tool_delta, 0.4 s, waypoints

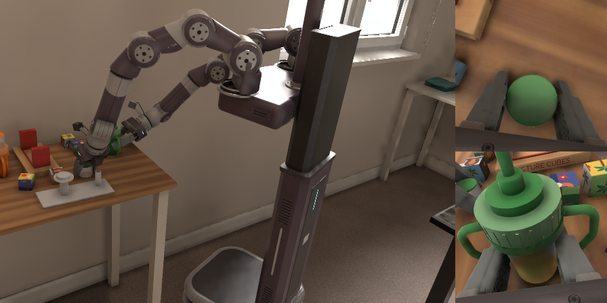R -335 761 1490, -72 40 -56, -61 0 79, 47. L -387 785 1321, -36 87 34, 70 1 72, 49. Base. Camera 804, 5 45 89, 99 -12 0

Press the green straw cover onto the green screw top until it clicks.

R500500500500500500491 L499499500500500500492 B500500500
